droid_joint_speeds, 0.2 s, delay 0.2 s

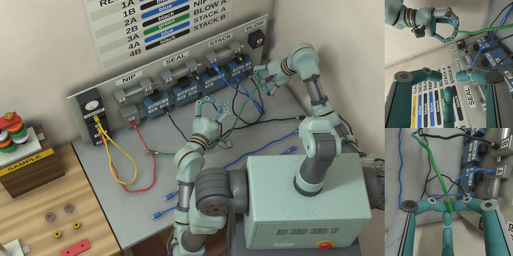R joints 44 -3 -21 89 81 -132 78, 580 17 245, 23 44 -87, 96 4 28, 12, tips 0 -14 132, 15 9 134, -10 2 130. L joints -11 12 6 137 61 -47 -3, 456 175 313, 90 -44 0, -9 -17 -98, 29, tips 0 23 133, 19 -11 133, -19 -11 133. Torso joints 510. Base. Camera -494 280 1761, 51 -1 -86, -3 -100 -1

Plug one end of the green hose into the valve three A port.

[0.11, -0.19, -0.10, -0.30, -0.18, 0.22, -0.19, 1.00, 0.000, 0.000, 0.000, 0.000, 0.000, 0.000, 0.000, 0.000, 0.000, -0.01, 0.01, 0.00, 0.00, 0.01, 0.01, -0.01, 0.79, 0.000, 0.000, 0.000, 0.000, 0.000, 0.000, 0.000, 0.000, 0.000, 0.001, -0.016, -0.026, -0.16]
